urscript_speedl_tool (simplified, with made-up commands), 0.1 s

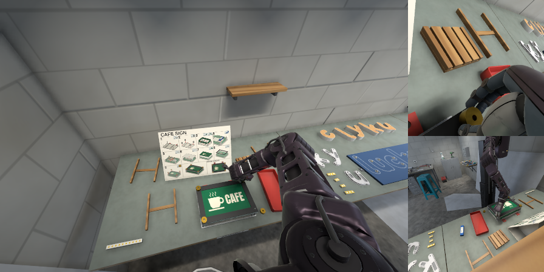R 211 712 428, 0 100 0, 78 0 63, 19, tips 13 25 104, 20 55 105, 5 58 105, -9 36 47, -18 35 43. Base. Head -28 42. Camera 1607, 0 67 74, 100 0 0

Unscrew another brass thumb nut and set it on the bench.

speedl(in_tool([-0.003, -0.009, -0.001, 0.01, 0.01, -0.10]), a=5)
rq_move(241)
set_thumb([0.000, 0.000, 0.000])
set_index([0.000, 0.000, 0.000])
set_middle([0.002, 0.009, 0.010])
set_ring([0.000, 0.000, 0.000])
set_little([0.000, 0.000, 0.000])
set_base([0.000, 0.000, 0.00])
set_head([0.00, 0.00])
